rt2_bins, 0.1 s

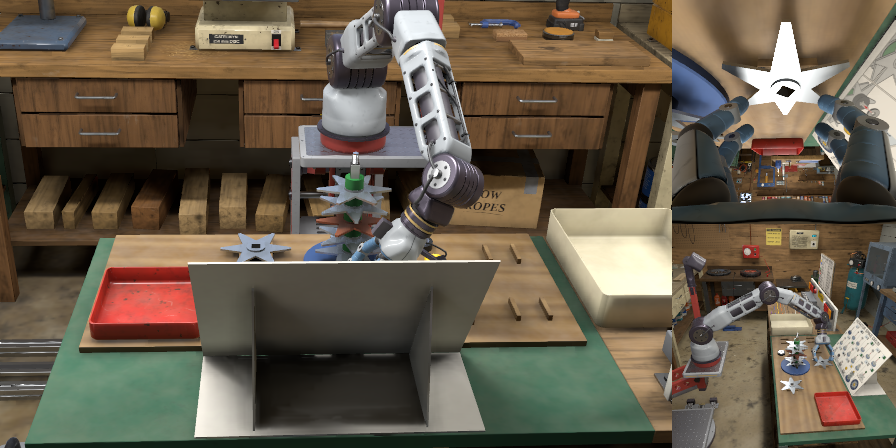R 980 -47 62, 0 -56 -83, 100 1 0, 77, tips 19 -47 147, 18 46 147, -18 46 147, -18 -46 147. Base. Camera 2215 -193 844, -88 7 -47, 7 100 3

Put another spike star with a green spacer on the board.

0 125 128 146 128 128 128 98 128 128 128 128 128 128 128 128 128 128 128 128 128 128 128
